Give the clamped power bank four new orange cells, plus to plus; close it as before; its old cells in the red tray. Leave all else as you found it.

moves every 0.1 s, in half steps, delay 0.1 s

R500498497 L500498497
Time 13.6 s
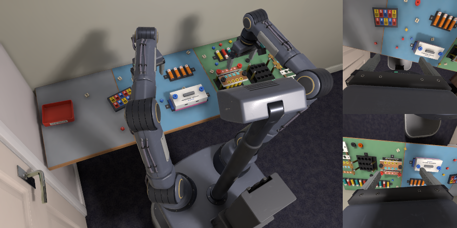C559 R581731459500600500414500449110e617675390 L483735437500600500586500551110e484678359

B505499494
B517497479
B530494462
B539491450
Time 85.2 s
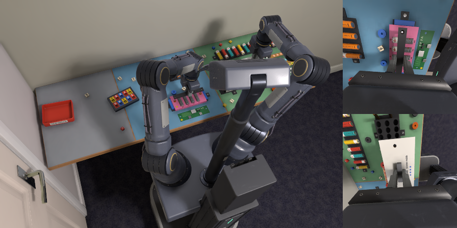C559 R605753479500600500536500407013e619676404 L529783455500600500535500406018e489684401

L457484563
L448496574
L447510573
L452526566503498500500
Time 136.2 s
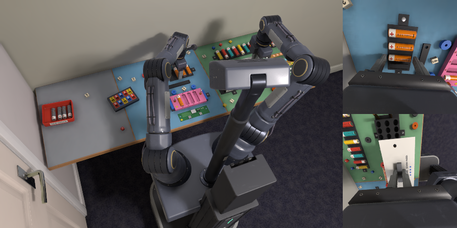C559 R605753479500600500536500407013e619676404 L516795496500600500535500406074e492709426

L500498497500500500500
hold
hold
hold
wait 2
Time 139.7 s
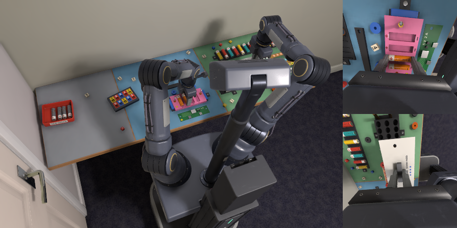C559 R605752479500600500536500407013e619675404 L527794452500600500535500406062e491685404

hold
L498514497500500500512
L498502497
L498500497
hold
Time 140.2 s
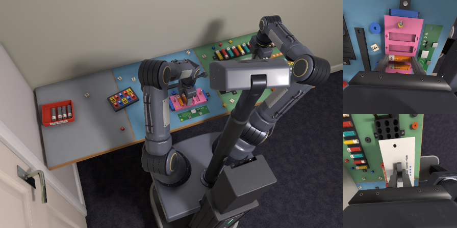C559 R605753479500600500536500407013e619676404 L527794452500600500535500406063e491685403

L500498497
hold
hold
hold
L498484497
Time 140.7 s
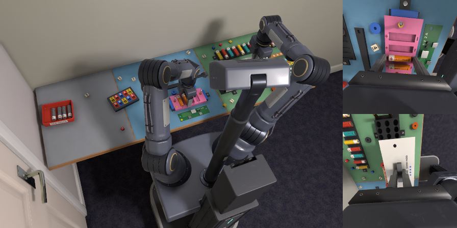C559 R605753479500600500536500407013e619676404 L527794452500600500535500406074e491685403

L498468497
L500452497
L501442504
L498440537
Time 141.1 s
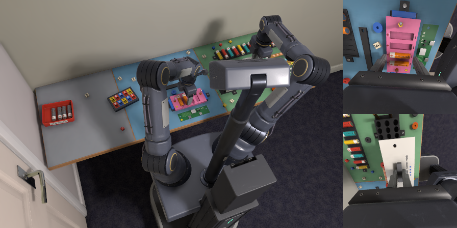C559 R605753479500600500536500407013e619676404 L526788452500600500535500406074e490683400

L495450569
L494470595
L492490606
L492500609
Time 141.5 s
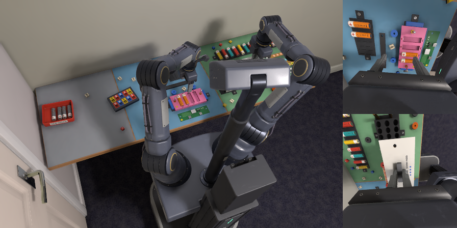C559 R605753479500600500536500407013e619676404 L526777466500600500535500406074e490686404

L491502607
L493512603
L493524598
L494538565
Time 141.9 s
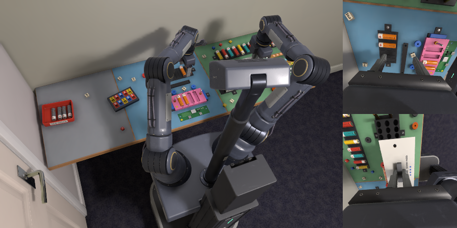C559 R605753479500600500536500407013e619675404 L525778489500600499535499406074e495700420

L496544531
L499528508
hold
hold
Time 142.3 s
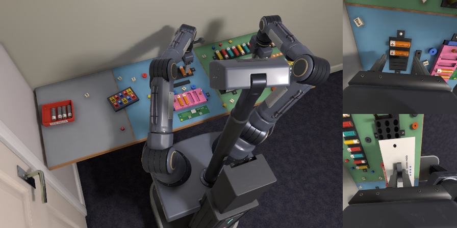C559 R605753479500600500536500407013e619675404 L524786499500600500535500406074e498710427

hold
hold
L499520498
L498542501
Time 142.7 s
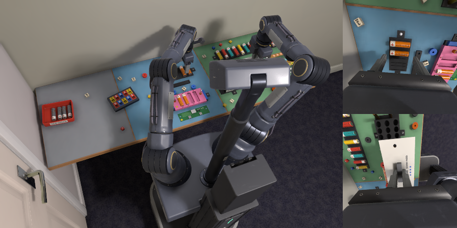C559 R605753479500600500536500407013e619675404 L524787499500600500535500406074e498710427

L497544500
L499530498
L500516497
hold
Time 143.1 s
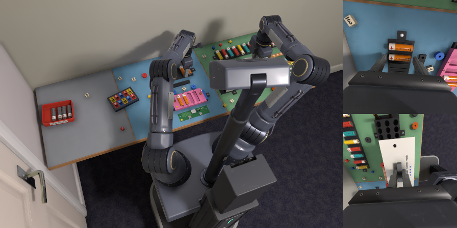C559 R605753479500600500536500407013e619675404 L524795499500600500535500406074e498713429

hold
L499496498500500500476
hold
hold
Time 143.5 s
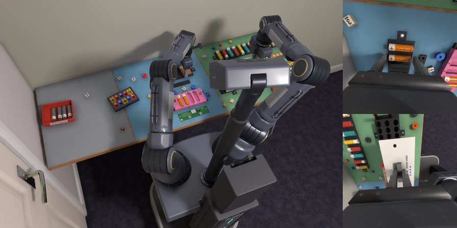C559 R605753479500600500536500407013e619675404 L524795499500600500535500406074e498713429

hold
hold
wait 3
L499480496
L499456496
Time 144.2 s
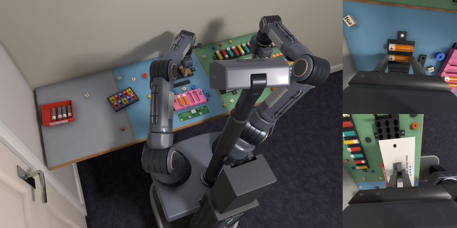C559 R605753479500600500536500407013e619675404 L524795499500600500535500406062e498713429

L501426492
L503412480
L510422450
L516448418
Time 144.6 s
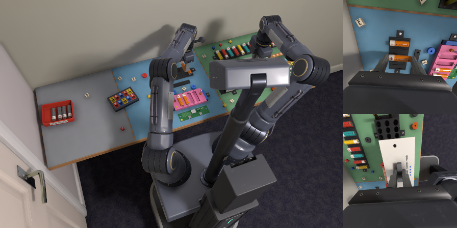C559 R605753479500600500536500407013e619675404 L525782497500600500535500406062e498707425

L520474400
L522490393
L524498389
L523502390
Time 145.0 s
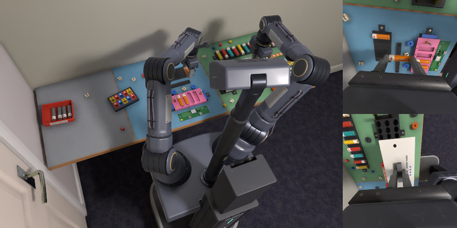C559 R605753479500600500536500407013e619676404 L529775478500600500535500406062e494691411

L521520399
L518540414
L510558450
L502564483
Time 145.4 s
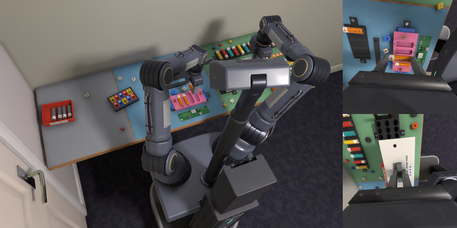C559 R605753479500600500536500407013e619676404 L533779457500600500535500406062e493683401

L499544496
hold
hold
hold
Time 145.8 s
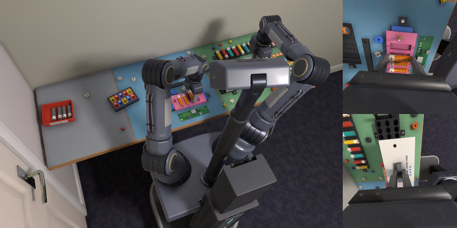C559 R605753479500600500536500407013e619676404 L534788455500600500535500406062e494685404

hold
L499508498
L499516498
L499518498
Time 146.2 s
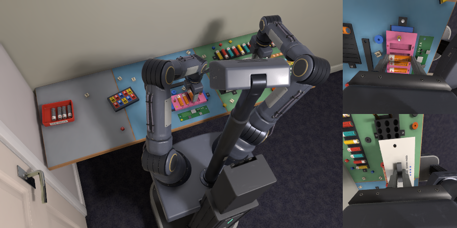C559 R605753479500600500536500407013e619676404 L534789455500600500535500406062e494685404

L499518498
L499520498
L499518498
L499520498
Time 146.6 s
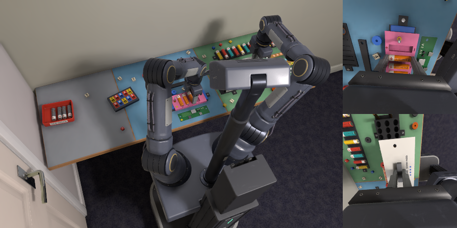C559 R605753479500600500536500407013e619676404 L534793455500600500535500406062e495687406

L499526498
L499528498
hold
hold
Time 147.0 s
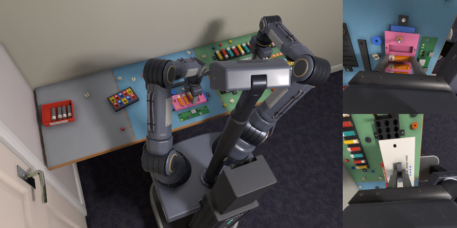C559 R605753479500600500536500407013e619675404 L534793455500600500535500406062e495687406

L499514498500500500512
L499502498
L499500498
L500498497
hold
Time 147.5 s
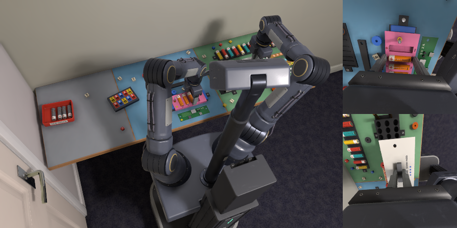C559 R605753479500600500536500407013e619676404 L534794455500600500535500406074e495687406

hold
hold
hold
L499458498
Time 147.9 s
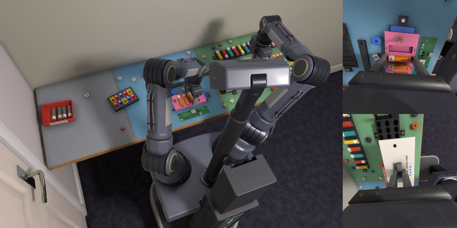C559 R605753479500600500536500407013e619676404 L534793455500600500535500406074e495687406

L498422504
L496420535
L495444569
L494470595
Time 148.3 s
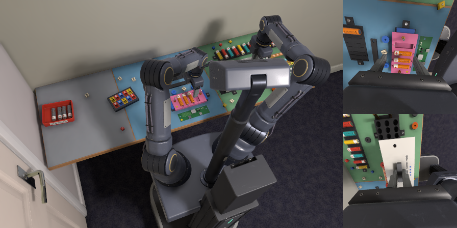C559 R605752479500600500536500407013e619676404 L533779460500600500535500406074e493684403

L494490605
L495498609
L493502608
L492512606
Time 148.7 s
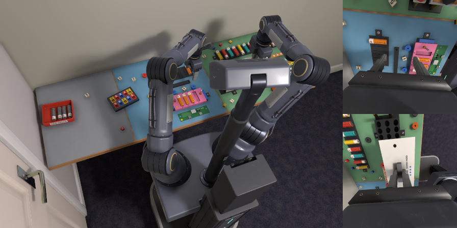C559 R605753479500600500536500407013e619676404 L533777483500600499535499406074e497695415

L493524598
L495538566
L497544530
L499528508
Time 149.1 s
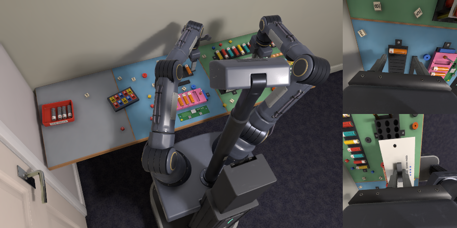C559 R605753479500600500536500407013e619675404 L532784501500600499535499406074e503713428

hold
hold
hold
hold
L497520500
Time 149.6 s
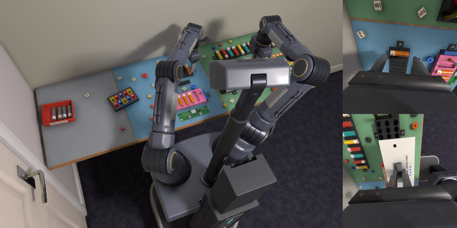C559 R605753479500600500536500407013e619675404 L532786502500600500535500406074e504715429

L497540500
L497544500
L497532500
L499516498
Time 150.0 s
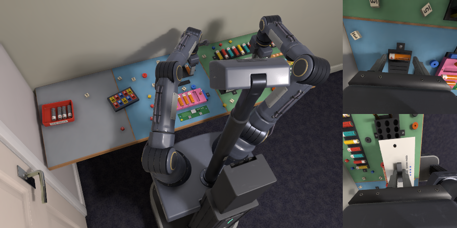C559 R605753479500600500536500407013e619676404 L532794502500600500535500406074e504717431

hold
hold
L499498498502500499476
hold
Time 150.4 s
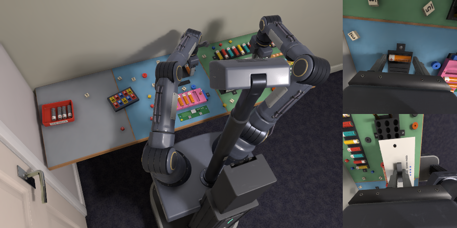C559 R605753479500600500536500407013e619675404 L532795502500600500535500406074e504718431

hold
hold
hold
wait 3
L499478498
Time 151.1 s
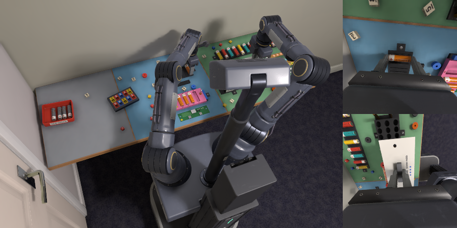C559 R605753479500600500536500407013e619675404 L531795502501600500535500406062e503718431

L499454496
L500424490
L503410480
L510424450
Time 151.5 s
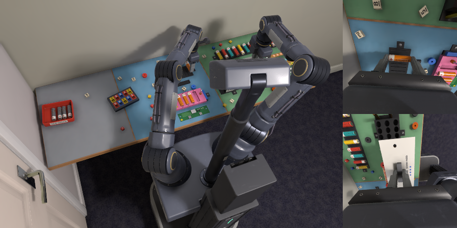C559 R605753479500600500536500407013e619675404 L531786502500600501535500406062e503714429

L516448415
L519474396
L523490390
L523500390498500501500
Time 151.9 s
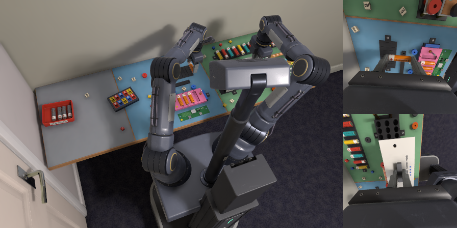C559 R605753479500600500536500407013e619675404 L535775486500600501535501406062e499697417

L521504392
L519520398
L517540412
L509560448
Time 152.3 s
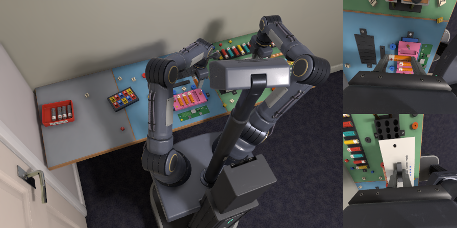C559 R605753479500600500536500407013e619676404 L539776463500600501535501406062e497686405

L502564483
L499542498
L499514498
hold
